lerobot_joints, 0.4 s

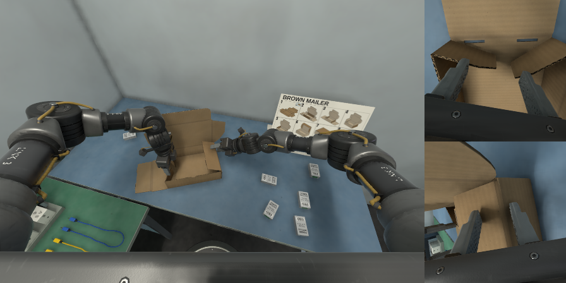R joints 63 24 -101 78 -14 -2 -48, 597 -19 91, 32 71 -63, 14 -69 -71, 40. L joints 76 25 -106 88 -68 -11 59, 504 201 80, -1 0 -100, 100 -6 -1, 70. Torso joints 863. Base. Head 0 52. Camera 122 -2 752, 62 0 -79, 0 -100 0
{"right_j1.pos": 62.9, "right_j2.pos": 24.2, "right_j3.pos": -101.1, "right_j4.pos": 78.3, "right_j5.pos": -13.6, "right_j6.pos": -2.2, "right_j7.pos": -48.0, "right_grip.pos": 36, "left_j1.pos": 76.0, "left_j2.pos": 25.1, "left_j3.pos": -105.6, "left_j4.pos": 88.2, "left_j5.pos": -68.5, "left_j6.pos": -11.3, "left_j7.pos": 59.3, "left_grip.pos": 63, "t1.pos": 862.8, "forward.pos": 0.0, "left.pos": 0.0, "turn_left.pos": 0.0, "pan.pos": 0.1, "tilt.pos": 52.0}

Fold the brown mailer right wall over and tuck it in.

{"right_j1.pos": 68.4, "right_j2.pos": 18.0, "right_j3.pos": -104.8, "right_j4.pos": 80.1, "right_j5.pos": -25.6, "right_j6.pos": -17.5, "right_j7.pos": -45.1, "right_grip.pos": 36, "left_j1.pos": 74.8, "left_j2.pos": 25.3, "left_j3.pos": -106.1, "left_j4.pos": 87.7, "left_j5.pos": -66.8, "left_j6.pos": -12.6, "left_j7.pos": 58.4, "left_grip.pos": 64, "t1.pos": 861.7, "forward.pos": 0.0, "left.pos": 0.0, "turn_left.pos": 0.0, "pan.pos": 0.1, "tilt.pos": 51.9}
